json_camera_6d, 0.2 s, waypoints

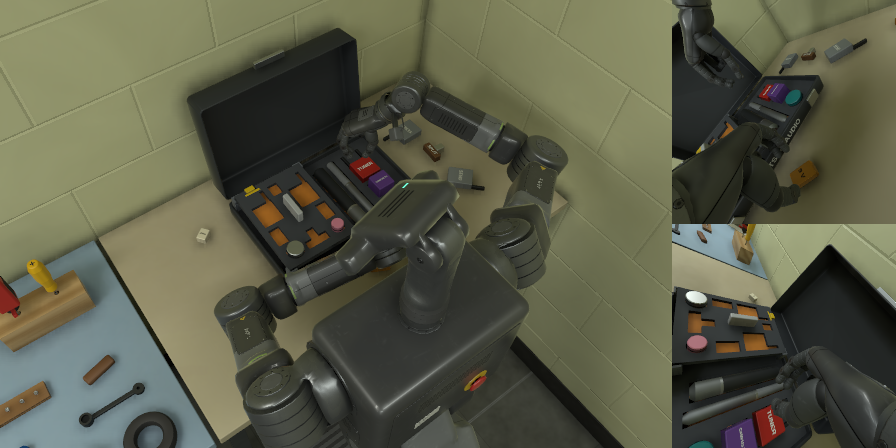R 52 -170 1476, -1 57 82, -99 -13 8, 20, tips 15 29 124, 23 65 125, 6 64 125, -10 40 66, -21 39 59. L 98 66 1425, -1 57 82, 12 82 -56, 48, tips 15 -16 124, 24 -78 125, 6 -78 125, -10 -40 66, -21 -39 60. Base. Camera 1268, 0 -57 -82
{"right": {"position": [0.052, -0.170, 1.476], "rotation": [-0.154, 0.812, -0.563, -0.988, -0.130, 0.083], "gripper": 0.020, "thumb": [0.015, 0.029, 0.124], "index": [0.023, 0.065, 0.125], "middle": [0.006, 0.064, 0.125], "ring": [-0.010, 0.040, 0.066], "little": [-0.021, 0.039, 0.059]}, "left": {"position": [0.098, 0.066, 1.425], "rotation": [0.992, -0.097, 0.075, 0.123, 0.819, -0.561], "gripper": 0.048, "thumb": [0.015, -0.016, 0.124], "index": [0.024, -0.078, 0.125], "middle": [0.006, -0.078, 0.125], "ring": [-0.010, -0.040, 0.066], "little": [-0.021, -0.039, 0.060]}, "base": [0.000, 0.000, 0.000]}

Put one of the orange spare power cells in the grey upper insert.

{"right": {"position": [0.051, -0.170, 1.475], "rotation": [-0.154, 0.813, -0.562, -0.988, -0.129, 0.084], "gripper": 0.020, "thumb": [0.015, 0.030, 0.124], "index": [0.023, 0.065, 0.125], "middle": [0.006, 0.064, 0.125], "ring": [-0.010, 0.040, 0.066], "little": [-0.021, 0.039, 0.060]}, "left": {"position": [0.103, 0.081, 1.440], "rotation": [0.988, -0.125, 0.094, 0.156, 0.813, -0.560], "gripper": 0.048, "thumb": [0.015, -0.016, 0.124], "index": [0.024, -0.078, 0.125], "middle": [0.006, -0.079, 0.125], "ring": [-0.010, -0.040, 0.066], "little": [-0.021, -0.039, 0.060]}, "base": [0.000, 0.000, 0.000]}
